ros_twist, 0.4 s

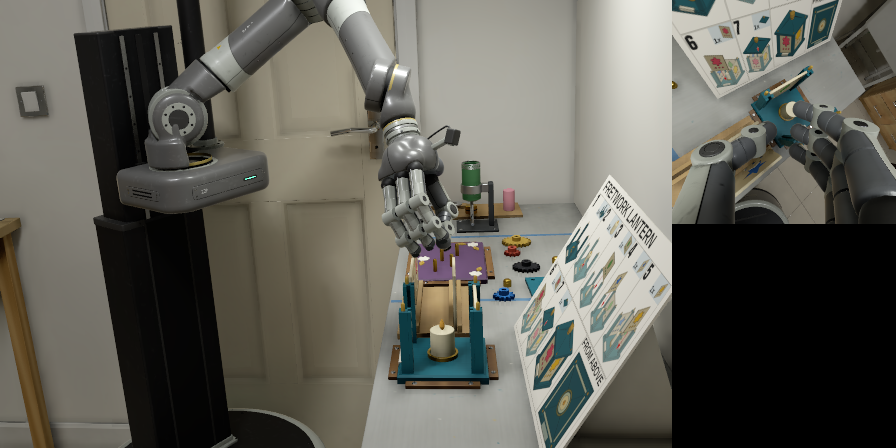R 719 -4 183, 51 -28 -81, -7 -95 29, 16, tips 0 -21 176, 30 19 178, 0 18 178, -30 18 178. Base. Camera 1419 -973 568, -66 70 -28, 74 67 -7

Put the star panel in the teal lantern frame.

twist: {linear: {x: -0.039, y: 0.017, z: 0.004}, angular: {x: 0.11, y: -0.30, z: -0.72}}
gripper: {position: 0.016}
thumb: {thumb_x: 0.000, thumb_y: 0.000, thumb_z: 0.000}
index: {index_x: 0.000, index_y: 0.000, index_z: 0.000}
middle: {middle_x: 0.000, middle_y: 0.000, middle_z: 0.000}
ring: {ring_x: 0.000, ring_y: 0.000, ring_z: 0.000}
cmd_vel: {linear: {x: 0.000, y: 0.000}, angular: {z: 0.000}}
